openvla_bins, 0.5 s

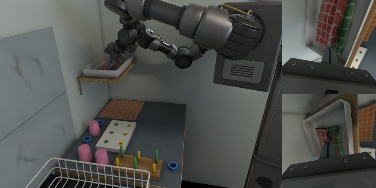R -127 -229 1233, -51 62 60, 80 59 8, 2. L -170 -148 1075, -51 62 60, 81 59 8, 2. Base. Camera 1531, -3 -90 -44

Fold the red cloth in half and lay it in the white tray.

105 100 119 135 114 159 0 105 99 120 136 113 158 4 128 128 128
